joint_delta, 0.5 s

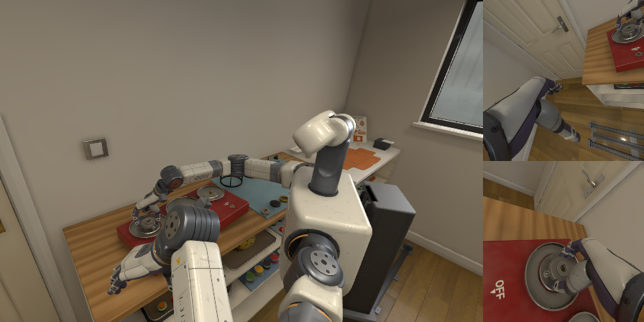R joints 77 28 -77 84 57 -66 37, 666 -72 101, -1 0 -100, 94 35 -1, 51, tips 15 13 125, 24 79 126, 6 80 126, -10 43 56, -22 42 51. L joints 104 82 -68 136 87 -91 53, 400 301 291, 0 0 -100, -100 0 0, 96, tips 15 12 123, 21 -106 124, 4 -106 125, -13 -107 122, -28 -104 102. Torso joints 693. Base. Camera 163 598 754, 18 -89 -42, -97 -22 6

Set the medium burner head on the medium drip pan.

R493500498499494506501485t500510499i500495499m500494499r500500500l500500500
